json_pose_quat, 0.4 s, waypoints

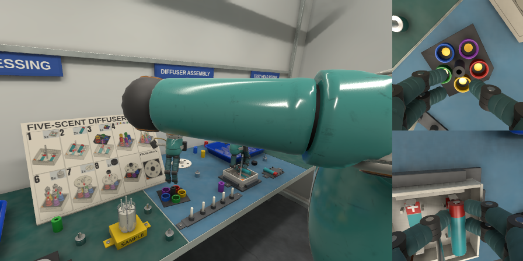R 478 -134 44, -5 -26 -96, 2 -96 26, 12, tips 0 -15 144, 12 14 146, -12 14 146. L 528 184 80, -4 3 -100, 70 -71 -5, 24, tips 0 21 145, 12 -20 147, -12 -20 147. Base. Camera 17 524 436, 73 -62 -28, -63 -77 5
{"right": {"position": [0.478, -0.134, 0.044], "rotation": [0.133, 0.991, 0.005, -0.027], "gripper": 0.012, "thumb": [0.000, -0.015, 0.144], "index": [0.012, 0.014, 0.146], "middle": [-0.012, 0.014, 0.146]}, "left": {"position": [0.528, 0.184, 0.080], "rotation": [0.022, -0.925, -0.379, 0.012], "gripper": 0.024, "thumb": [0.000, 0.021, 0.145], "index": [0.012, -0.020, 0.147], "middle": [-0.012, -0.020, 0.147]}, "base": [0.000, 0.000, 0.000]}

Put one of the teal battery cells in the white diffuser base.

{"right": {"position": [0.479, -0.133, 0.039], "rotation": [0.133, 0.991, 0.000, 0.003], "gripper": 0.000, "thumb": [0.000, 0.003, 0.136], "index": [0.012, 0.001, 0.140], "middle": [-0.012, -0.003, 0.139]}, "left": {"thumb": [0.000, 0.021, 0.146], "index": [0.012, -0.019, 0.146], "middle": [-0.012, -0.019, 0.146]}}
